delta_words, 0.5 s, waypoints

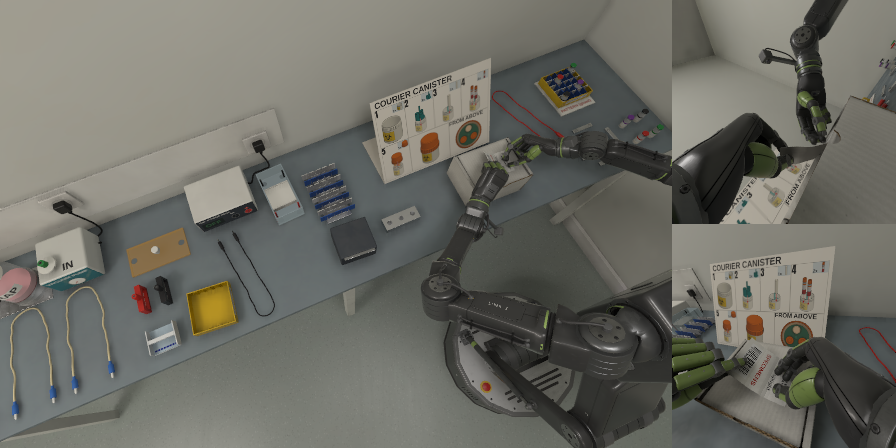R 507 1056 637, -64 72 -28, -40 0 91, 10, tips 15 34 124, 24 60 125, 6 58 124, -10 40 66, -21 39 59. L 439 1031 605, 13 40 91, -54 80 -27, 0, tips 16 -42 124, 17 -53 125, 7 -45 63, -11 -43 56, -22 -41 51. Base. Camera 1183, -4 93 38, 100 4 0

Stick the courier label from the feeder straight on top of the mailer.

R left 6 up 2 near 5 tipaway 0 open 2t500500500i500500500m500505503r500500500l500500500 L right 0 open 1t503490496i501511496m500501500r500501500l500500500 B500500500
